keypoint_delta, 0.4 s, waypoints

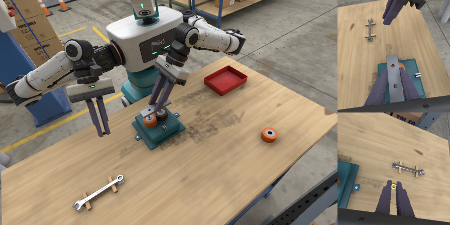R -264 469 362, 9 85 -52, -80 -25 -55, 12. L -98 473 473, -49 81 -33, -56 0 83, 31. Camera 1488, -7 74 67, 99 10 0

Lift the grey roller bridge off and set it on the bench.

R500500500490497494510503507 L607558429517499474483499526
